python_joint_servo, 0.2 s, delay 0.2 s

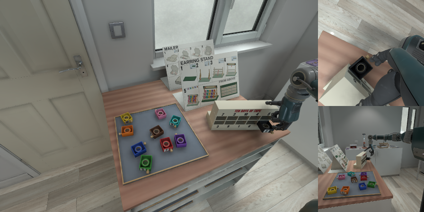R joints 103 101 -101 79 -97 89 -12, 339 -682 971, 59 -16 -79, -79 9 -61, 94, tips 15 -8 124, 24 102 126, 6 101 125, -10 40 66, -21 39 59. Torso joints 702. Base. Head -23 42. Camera 128 -39 1430, 68 -28 -67, -39 -92 0
arm.servo_j([1.790, 1.758, -1.769, 1.378, -1.692, 1.550, -0.205])
arm.gripper.move(0.094)
arm.move_thumb(0.015, -0.008, 0.124)
arm.move_index(0.024, 0.102, 0.126)
arm.move_middle(0.006, 0.101, 0.125)
arm.move_ring(-0.010, 0.040, 0.066)
arm.move_little(-0.021, 0.039, 0.059)
torso.move(0.702)
base.move(0.000, 0.000, 0.000)
head.move(-0.395, 0.738)

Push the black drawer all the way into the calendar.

arm.servo_j([1.876, 1.781, -1.865, 1.358, -1.633, 1.454, -0.044])
torso.move(0.704)
